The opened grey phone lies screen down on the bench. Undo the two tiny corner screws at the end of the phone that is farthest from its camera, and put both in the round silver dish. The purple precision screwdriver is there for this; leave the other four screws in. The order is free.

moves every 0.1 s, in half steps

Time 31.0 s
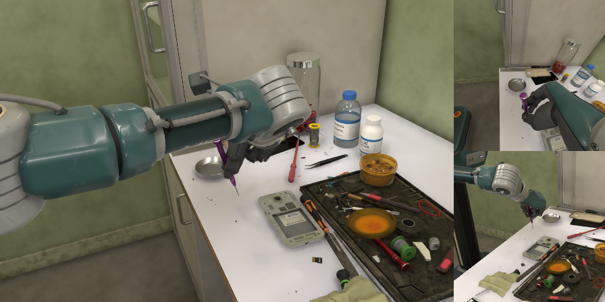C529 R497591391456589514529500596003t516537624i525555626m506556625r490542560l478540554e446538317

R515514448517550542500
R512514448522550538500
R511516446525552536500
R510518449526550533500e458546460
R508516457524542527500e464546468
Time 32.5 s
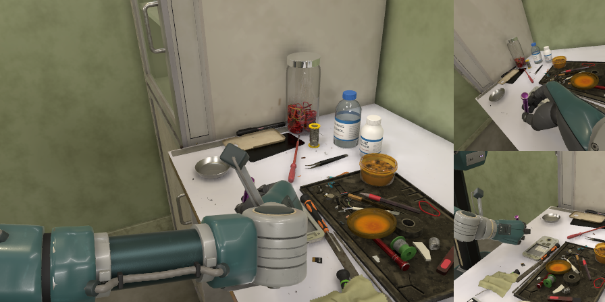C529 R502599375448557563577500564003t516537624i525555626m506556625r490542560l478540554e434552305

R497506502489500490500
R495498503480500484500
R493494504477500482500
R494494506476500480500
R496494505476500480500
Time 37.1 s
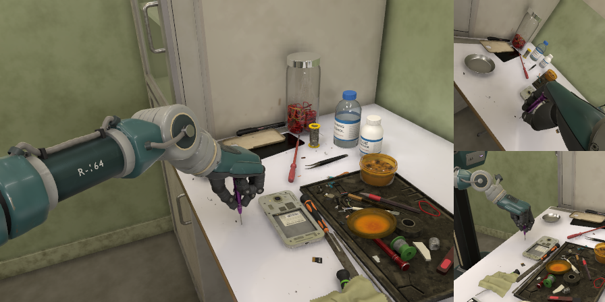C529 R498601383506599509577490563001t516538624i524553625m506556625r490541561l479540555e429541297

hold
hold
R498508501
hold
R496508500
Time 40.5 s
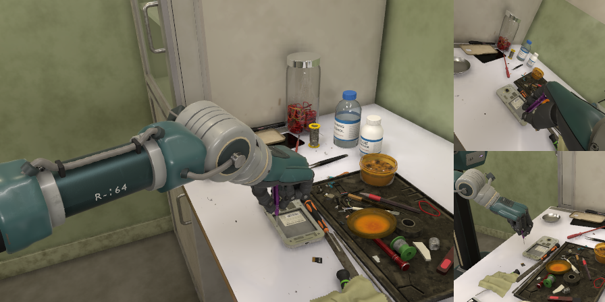C529 R514594370502598519577486563002t515538625i524554626m507556626r490541561l479540555e430540297

R527496479
R512498490
hold
R497498502
hold
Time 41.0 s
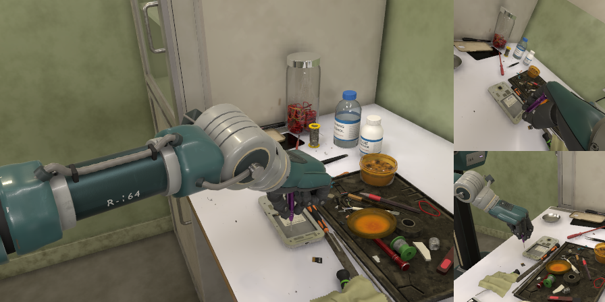C529 R518594367502598519577486563002t515538625i524554626m507556626r490541561l479540555e431540298

hold
R498500504500484500500
R498502504500466500500
R500504504500446500500
R502506503500430500500
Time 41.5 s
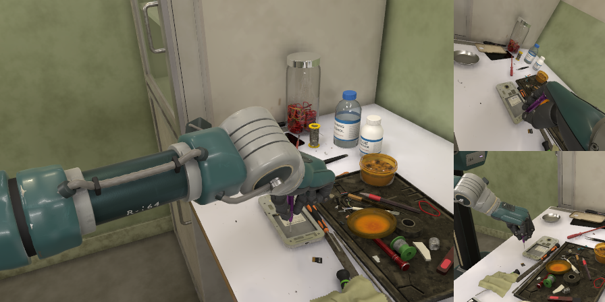C529 R518594367497598519558486580002t515538625i524554626m507556626r490541561l479540555e434543301

R500506504500422500500
R499508506500422500500
R498508504499434498500
R498508504499450498500
R496506500500472500500t500504498e525494548
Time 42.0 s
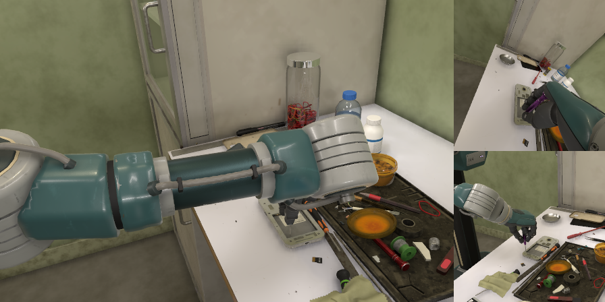C529 R519597368488598515507486599002t515538625i524554626m507556626r490541561l479540555e446547320

R496500500500490500500
hold
hold
hold
R498500497498522501500
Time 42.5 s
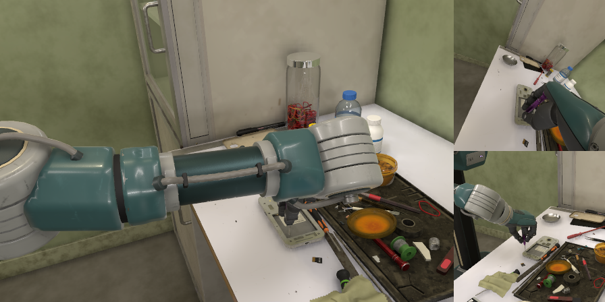C529 R519597368487598515506486599002t516538624i524554626m507556626r490541561l479540555e448546322

R497500492498548501500
R495500492499576498500
R493496497499592498500e430478404
R491496501502588499500
R495496503502574499500
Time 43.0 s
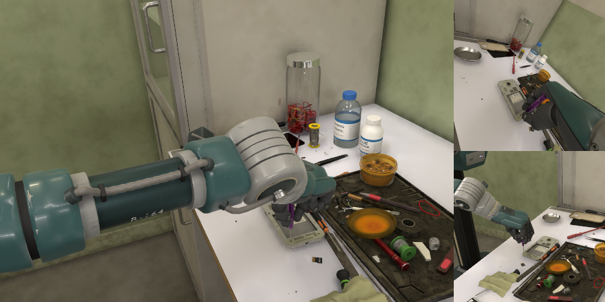C529 R518597366499598518565487575002t516538624i524554626m507556626r490541561l479540555e434543302

R495500503502562499500
R495498503502560499500
R492498503500558500500
R495496503500556500500
R499498503502538499500
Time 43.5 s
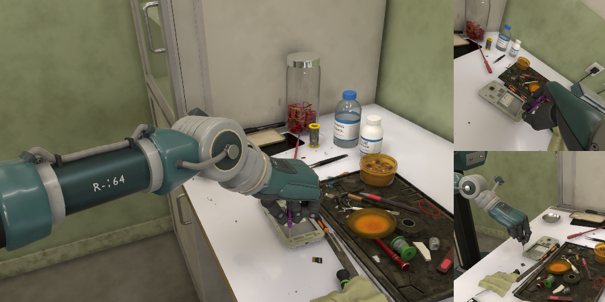C529 R518597367508598517593487535002t516538624i524554626m507556626r490541561l479540555e430539297

R499498503502518499500
hold
hold
hold
R497500502500522500500
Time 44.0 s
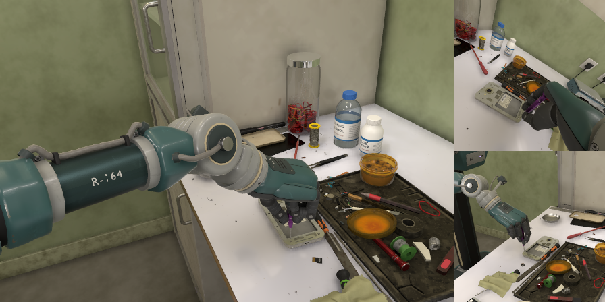C529 R518597367509598517594486531002t516538624i524554626m507556626r490541561l479540555e429539297

R494500506498548501500
R492500510498576501500
R494498509499596498500
R495498508499610498500
R495498508499612498500
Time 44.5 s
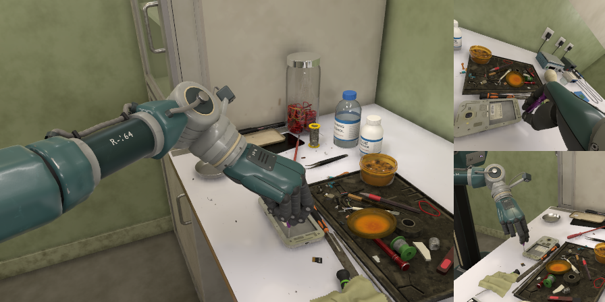C529 R518597368518598507590487458002t516538624i524554626m507556626r490541561l479540555e437543305

R495498508500596500500
R496498505498572501500e545512571
R496498500498542501500
hold
R496500500498504501500
